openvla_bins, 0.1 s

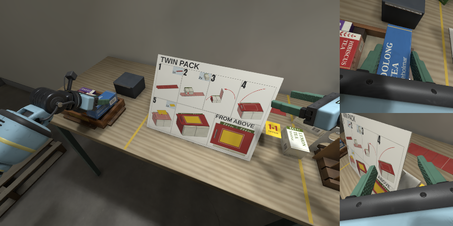R 335 -39 444, -44 -33 83, 88 -34 33, 79. L -295 -57 660, 31 -9 94, 92 27 -28, 54. Base. Head 0 46. Camera 528, 0 -70 -72

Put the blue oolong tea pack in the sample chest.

128 128 128 128 128 128 183 129 127 130 128 128 128 118 128 128 128 128 128
